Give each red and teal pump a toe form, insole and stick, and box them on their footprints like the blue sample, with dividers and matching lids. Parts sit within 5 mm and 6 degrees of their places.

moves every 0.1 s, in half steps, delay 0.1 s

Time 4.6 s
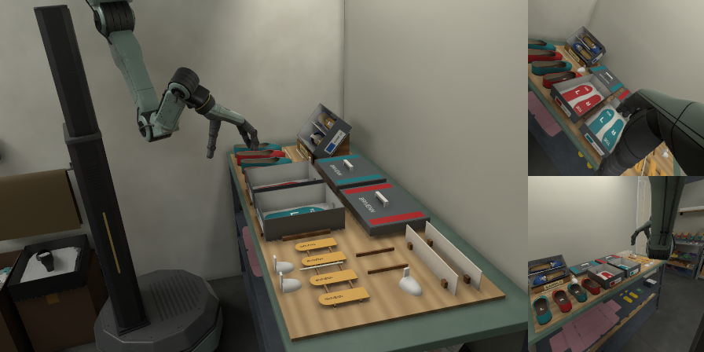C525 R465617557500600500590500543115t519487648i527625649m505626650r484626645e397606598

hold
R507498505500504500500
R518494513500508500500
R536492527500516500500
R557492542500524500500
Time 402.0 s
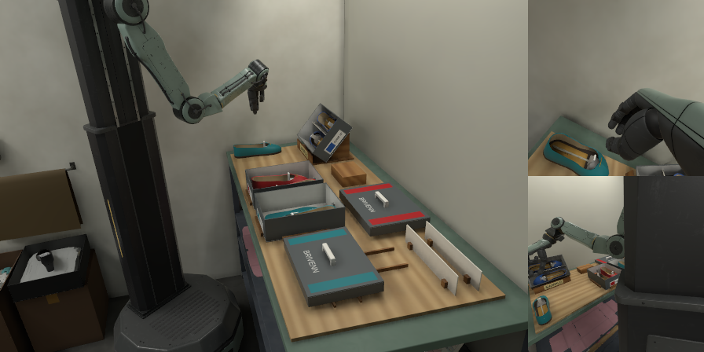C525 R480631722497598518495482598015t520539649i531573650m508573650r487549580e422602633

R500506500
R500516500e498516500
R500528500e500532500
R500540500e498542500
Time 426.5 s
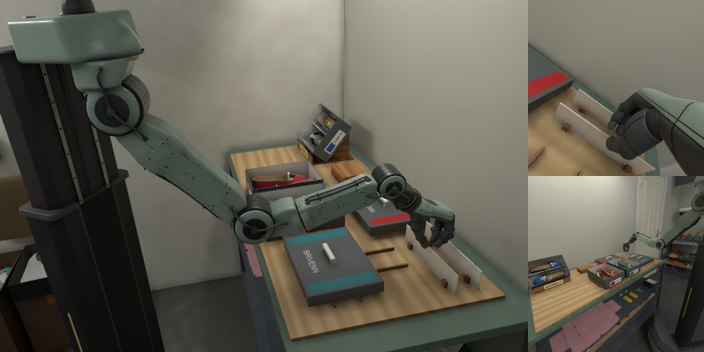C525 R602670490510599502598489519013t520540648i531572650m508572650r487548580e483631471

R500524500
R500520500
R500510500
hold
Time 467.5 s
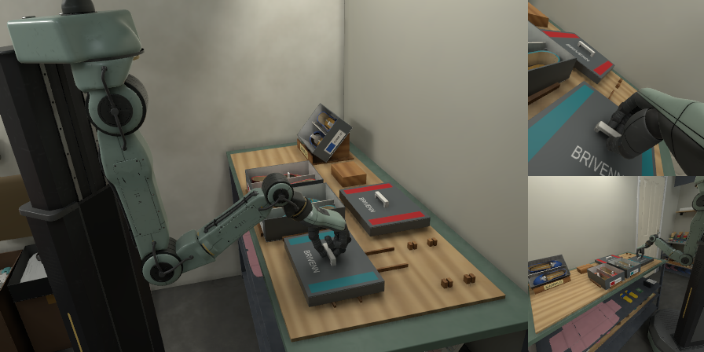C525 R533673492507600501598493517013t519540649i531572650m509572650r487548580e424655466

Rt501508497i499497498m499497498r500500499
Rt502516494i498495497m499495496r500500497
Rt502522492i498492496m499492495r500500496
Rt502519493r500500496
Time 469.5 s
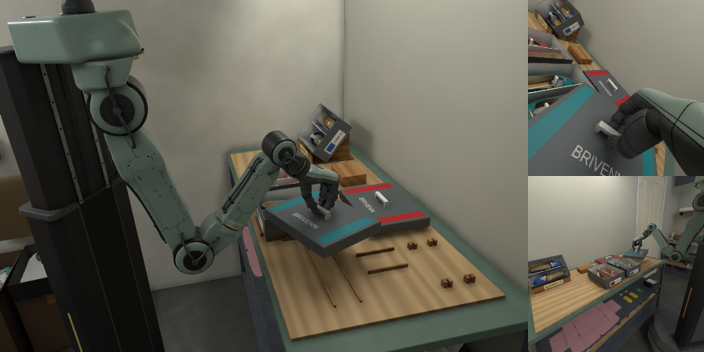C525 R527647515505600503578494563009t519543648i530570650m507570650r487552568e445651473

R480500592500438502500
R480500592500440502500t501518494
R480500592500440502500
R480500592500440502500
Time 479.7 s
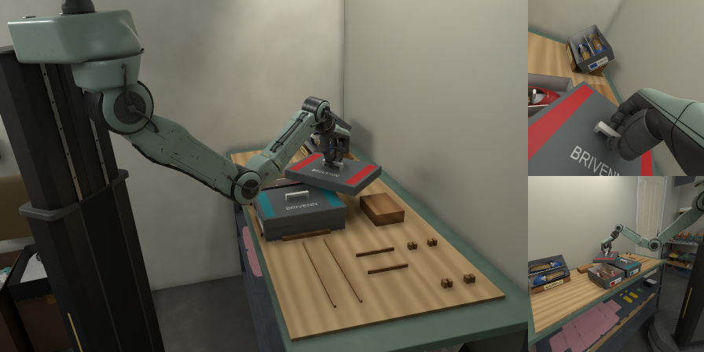C525 R546647592503600503555496583009t520541648i530569650m509569650r487552567e471626512

R413500556500452502500
R411502556500452502500
R413500556500452502500
R413500554500452502500
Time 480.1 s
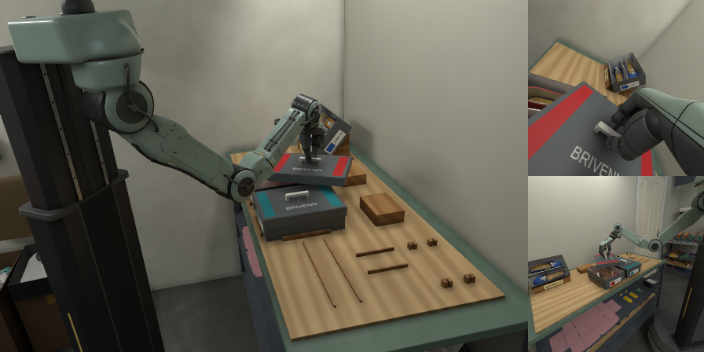C525 R529647603502600503527496596009t520541648i530569650m509569650r487552567e469626515

R417504551500454502500
R424514548500458502500
R441518537500468502500
R461518524500480502500
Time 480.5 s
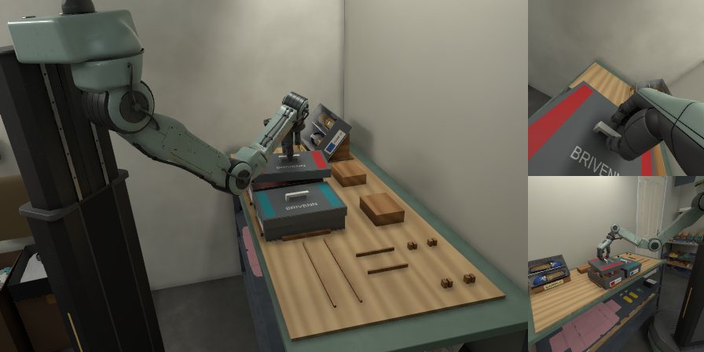C525 R511648614501600503492497600009t520541648i530569650m509569650r487552567e466623521

R481514511502488502500
R492506503
R498500500500500500500
hold
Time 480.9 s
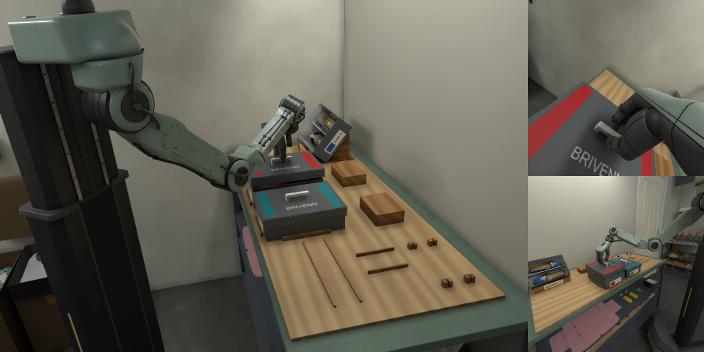C525 R506651618500600504482496598009t520541648i530569650m509569650r487552567e465622523

R500500500
R500506498502500500500
R500514498504500499500
R500520498504500497500
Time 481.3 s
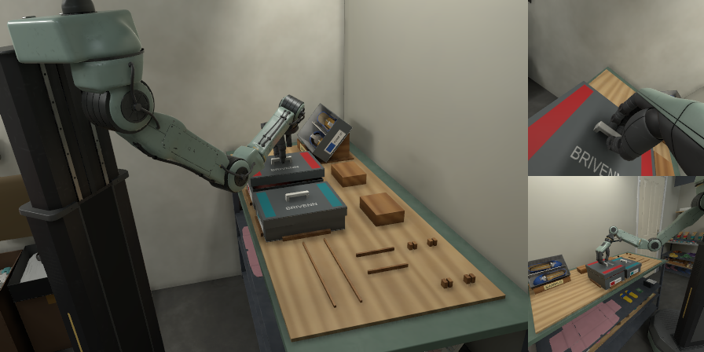C525 R506652618500600504482496598009t520541648i530569650m509569650r487552567e465624522

R500522500
R500526500
R500532500
R500530498
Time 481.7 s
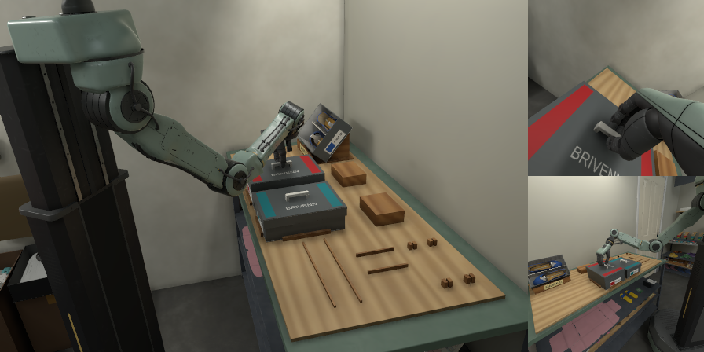C525 R506658618501600505482495598009t520541648i530569650m509569650r487552567e463625521

R500520500
R500510500
hold
hold
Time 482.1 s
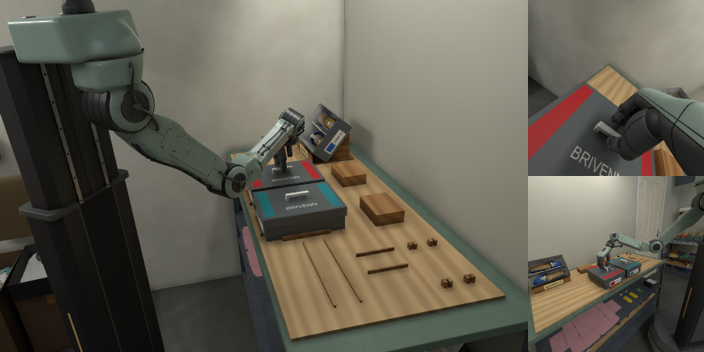C525 R506662618501600505482495598009t520541648i530569650m509569650r487552567e463626521

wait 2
Rt501513496i499494498m499494497
Rt500504499i500498499m500498499
Rt500499500i500501500m500501500
hold
Rt500499500i500501500m500501500
Ri500501500m500501500
Rt500497500i500503500m500503500
Rt500493500i500508500m500508500r500499503
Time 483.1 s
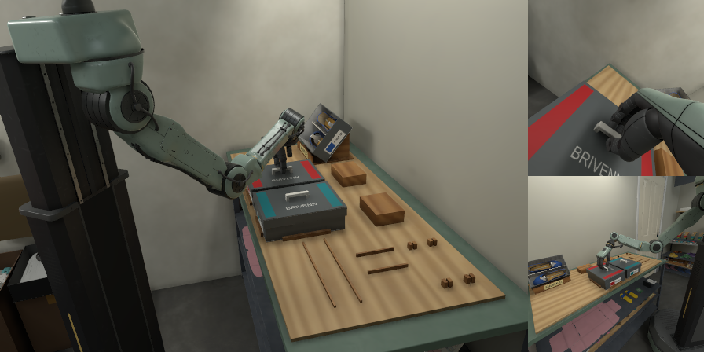C525 R506662618501600505482495598015t519538648i531572650m509572650r487552567e463626520

Rt500490500i500511500m500511500r500499506
Rt500488500i500512500m500512500r500499506
Rt500488500i500511500m500512500r500499507
Rt500488500i500511500m500511500r500499506
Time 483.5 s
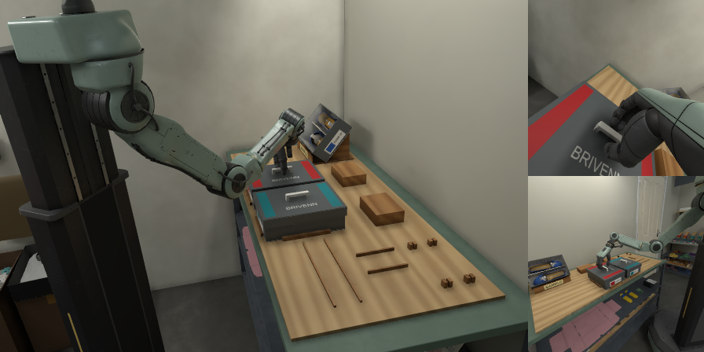C525 R506662618501600505482495598043t519525648i531586650m509586650r487550575e463626520

Rt500490500i500510500m500509500r500499505
Rt500495500
Rr500499501
hold
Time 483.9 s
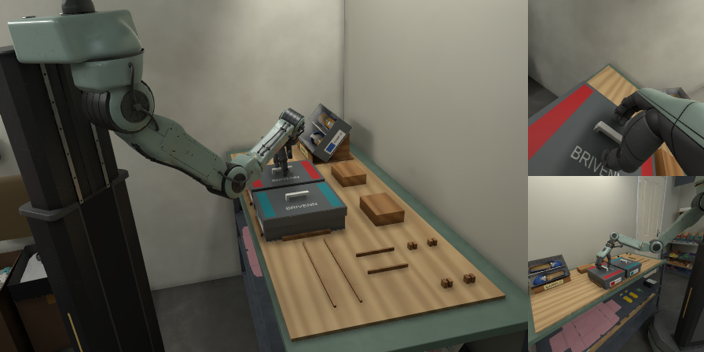C525 R506662618501600505482495598061t519516648i531596650m509595650r487548580e463626520

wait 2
R500498500
hold
R500496498
R495486495
R490470487
R480446473
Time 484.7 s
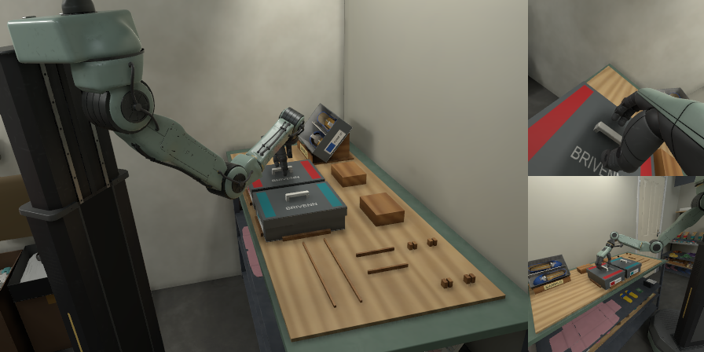C525 R505661617501600505482495598061t519516648i531596650m509595650r487548580e463626520

R469428456
R459420442
R451416433
R449422431
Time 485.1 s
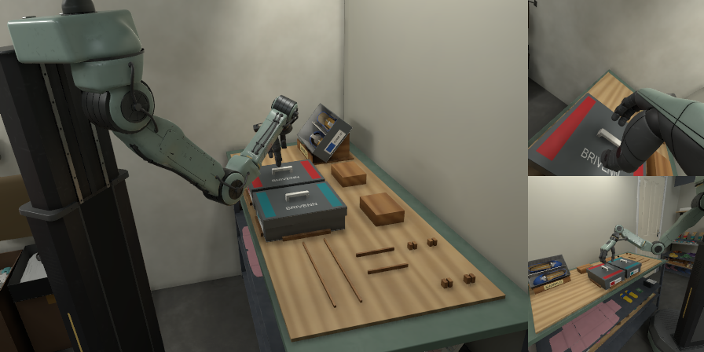C525 R498644607502600506482494598061t519516648i531596650m509595650r487548580e459631516

R454432436498500502500
R464450451
R477470469
R490488485
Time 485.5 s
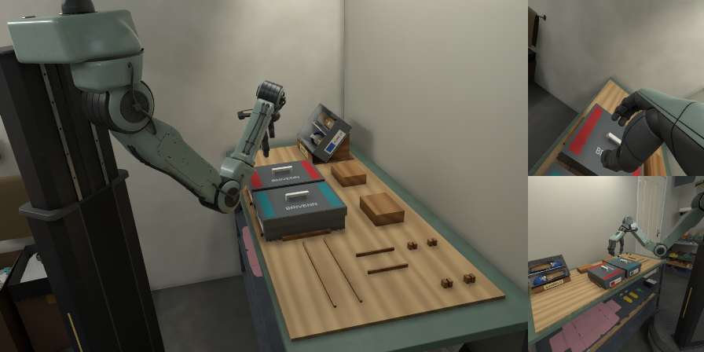C525 R489631595502600507482494598061t519516648i531596650m509595650r487548580e458634513

hold
hold
hold
hold
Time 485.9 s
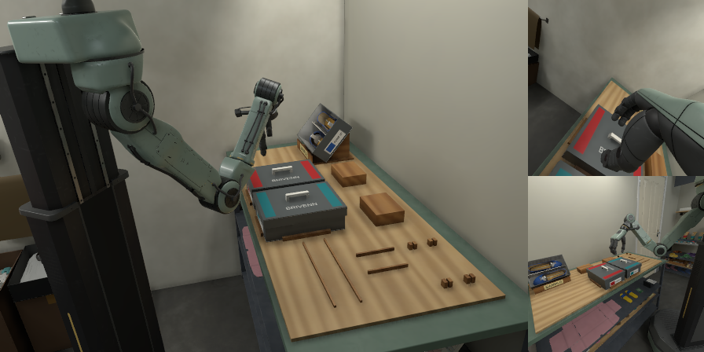C525 R488630593501600506482494598061t519516648i531596650m509595650r487548580e458634513

hold
hold
hold
hold
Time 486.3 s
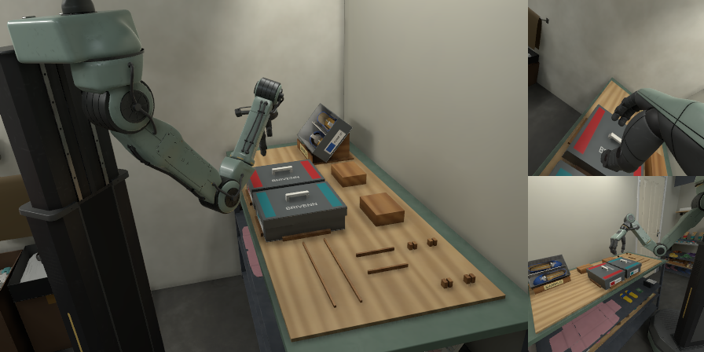C525 R488630593501600506482494598061t519516648i531596650m509595650r487548580e458633513

hold
hold
hold
